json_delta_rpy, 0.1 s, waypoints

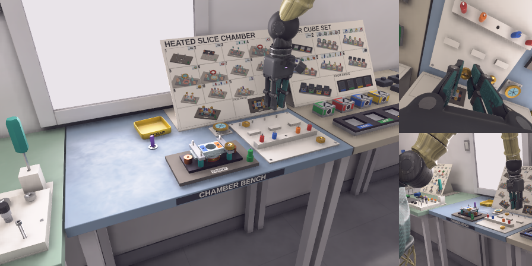R 515 -583 77, 1 -1 -100, 54 84 0, 20. Base. Camera 298 285 440, 44 -76 -48, -87 -49 -2

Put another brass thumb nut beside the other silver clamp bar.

{"arm": {"position": {"x": 19.0, "y": 43.9, "z": 6.5}, "rotation": {"roll": -0.1, "pitch": 0.4, "yaw": 30.9}, "grip": 0.00}, "base": {"forward": -0.1, "left": 0.1, "turn_left": 0.0}}
